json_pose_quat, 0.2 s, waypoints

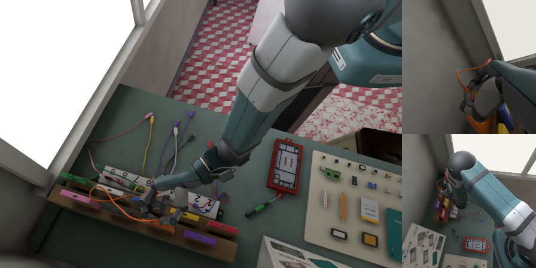R 336 -544 1026, 83 -45 -32, -46 -89 4, 2, tips 17 35 106, 19 57 109, 7 45 62. Base. Camera 414 -503 1599, -43 15 -89, 18 98 7
{"arm": {"position": [0.336, -0.544, 1.026], "rotation": [0.155, 0.793, -0.181, 0.561], "gripper": 0.002, "thumb": [0.017, 0.035, 0.106], "index": [0.019, 0.057, 0.109], "middle": [0.007, 0.045, 0.062]}, "base": [0.000, 0.000, 0.000]}

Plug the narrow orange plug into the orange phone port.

{"arm": {"position": [0.336, -0.544, 1.025], "rotation": [0.155, 0.793, -0.182, 0.560], "gripper": 0.000, "thumb": [0.018, 0.042, 0.102], "index": [0.020, 0.050, 0.105]}}
